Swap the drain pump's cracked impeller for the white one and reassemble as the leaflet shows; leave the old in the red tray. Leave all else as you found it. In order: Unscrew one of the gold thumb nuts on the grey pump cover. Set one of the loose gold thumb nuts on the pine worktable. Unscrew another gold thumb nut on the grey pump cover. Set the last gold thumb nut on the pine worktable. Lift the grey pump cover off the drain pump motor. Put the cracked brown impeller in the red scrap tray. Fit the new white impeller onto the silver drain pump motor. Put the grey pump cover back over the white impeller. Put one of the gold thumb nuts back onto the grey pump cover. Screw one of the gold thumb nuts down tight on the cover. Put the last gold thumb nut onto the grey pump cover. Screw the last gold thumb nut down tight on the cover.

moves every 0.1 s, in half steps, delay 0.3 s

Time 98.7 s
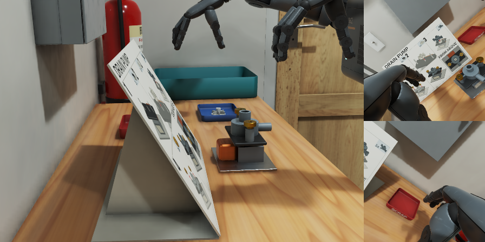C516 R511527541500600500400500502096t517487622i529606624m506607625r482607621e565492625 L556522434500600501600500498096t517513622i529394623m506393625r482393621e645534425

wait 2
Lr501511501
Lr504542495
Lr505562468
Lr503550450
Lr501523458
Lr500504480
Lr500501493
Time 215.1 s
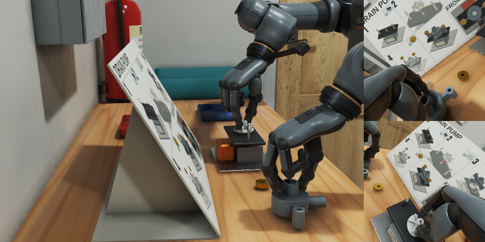C516 R532561475500600498412499452003t517531623i524558625m506544567r487542559e559512577 L544573412500600500600500505018t517470623i525436624m506436624r486457556e651490423

R500510500t501504499i500496498m500500501
R500512500t500501500i500499500
R502512501t500499500i500501500m500500499
Rt500499500i500501500m500500499
Rt500498500i500502500
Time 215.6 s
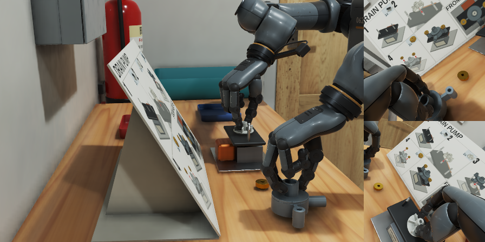C516 R532562475500600498412499452003t517531623i524558625m506544567r487542559e559512577 L544573412500600500600500505018t517470623i525436624m506436624r486457556e651490423

Rt500497500i500502500
R500500500t500494500i501507500m500500502r500500501
R500494500t500493500i501509499m500500505r500499504
R500484500t500497500m500500506r500499505
R500470500t500501500i500502500m500500505r500499505 Lt503484495
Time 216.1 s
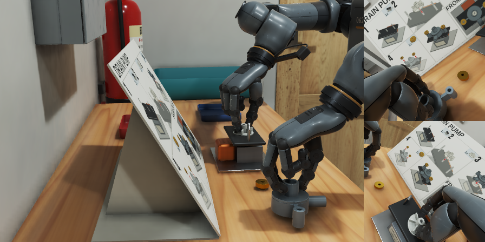C516 R532564475500600498412499452007t517529624i525561625m506544566r487542559e559513578 L544573412500600500600500505018t517470623i525436624m506436624r486457556e651490423

R500456500t500502500m500500503
R499450502m500500502r500500502
R499452502i500499500
R500468500m500500501
hold
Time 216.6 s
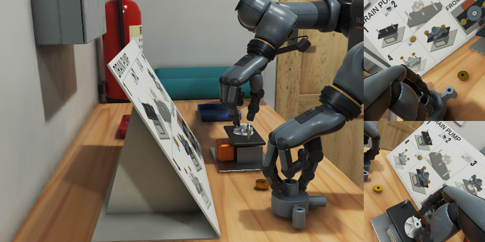C516 R532558475500600498412499452014t517525624i525568625m506544573r487540565e559510578 L544573412500600500600500505018t517470623i525436624m506436624r486457556e651490423

hold
hold
R499500514 L502478501
R498498532500502500500 L503456500
R499494556500506500500 L502434501
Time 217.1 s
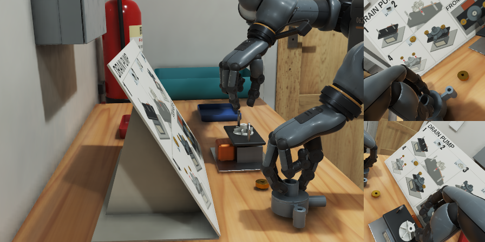C516 R532551475500600498412499452014t517525624i525567625m506544575r487540566e559507577 L544573412500600500600500505018t517470623i525436624m506436624r486457556e651490423

R497490577500508500500 L502420504
R493490600500508500500e487498590 L500404510
R492488615501510498500e492500602 L498400524
R493488623503512497500e500498608 L491424559
R493486623501512498500e509494610 L483454591
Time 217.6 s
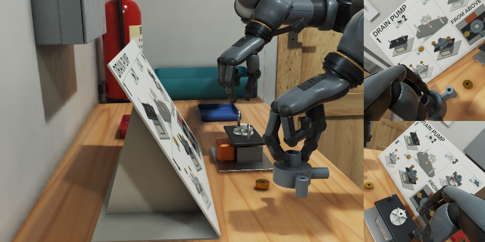C516 R531550488499600497410498456013t517526624i525567625m506544575r487540566e557506588 L544558412499600500600501505018t517470623i525436624m506436624r486457556e655489423

R492490625503510500500 L480482607
R490490623504510498500 L479494612
R491488622503512497500 L478500613
R494486621501512498500 L478500613
R493488623501512498500 L479500615e452476508
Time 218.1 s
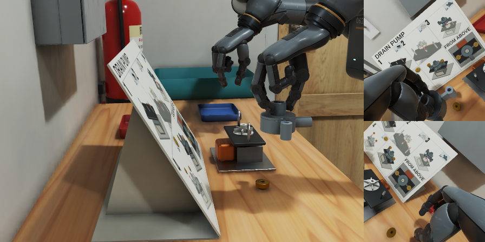C516 R530547521499600498406498465013t517526624i525567625m506544575r487540566e558505617 L541543432500600500600500505018t517470623i525436624m506436624r486457556e656488424

R493488623501512498500 L479500615
R493488620501510498500 L479496609
R493488610503510500500 L483502597
R496490584503508500500 L490512564
R496494559501506498500 L495520532
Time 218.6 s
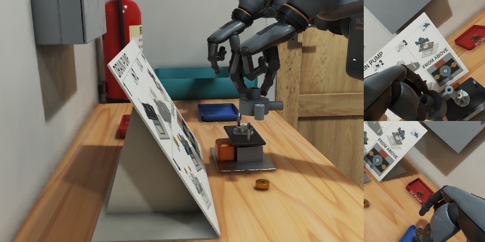C516 R528544553499600498403499475013t517526624i525567625m506544575r487540566e573502645 L536543463500600500600500505018t517470623i525436624m506436624r486457556e645483426

R497496536 L498516509
R498498522501502498500 L499506502
hold
hold
hold
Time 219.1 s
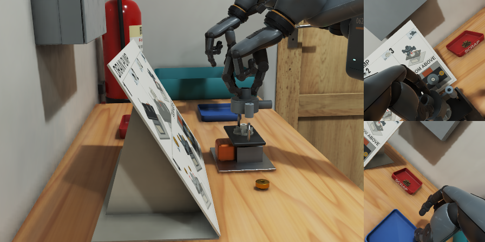C516 R527542571500600499402500480013t517526624i525567625m506544575r487540566e588498658 L534546475500600500600500505018t517470623i525436624m506436624r486457556e635481428

R500500500
L501500498t501484495
R500500503 L500506500502498501500
L500512500503494503500
L500514500
L500512497
